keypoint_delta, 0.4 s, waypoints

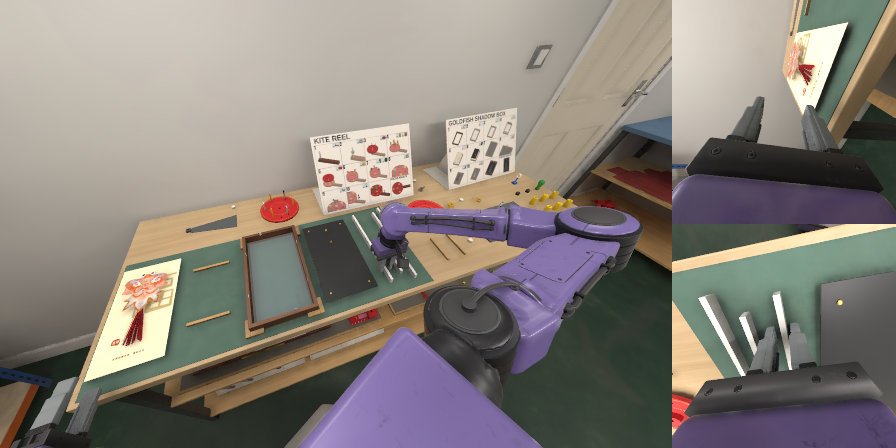R 156 604 415, 1 100 0, -94 0 -35, 20. L -509 549 78, -33 12 94, 4 99 -11, 54. Base. Head -43 45. Camera 623, 0 71 71, 100 0 0

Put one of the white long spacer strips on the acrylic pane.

R500504500500501501500501500 L500500500 B500500500 E500500
